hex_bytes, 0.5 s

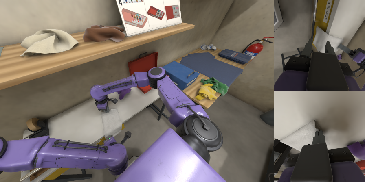R -220 595 344, 1 100 0, -5 0 100, 2. L -150 587 136, -36 81 46, -50 -59 64, 45. Base. Head -38 48. Camera 617, 0 74 67, 100 0 0

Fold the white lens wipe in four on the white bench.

9FE7EC8037FB8064E7FFF800800800800800800841800800800800800
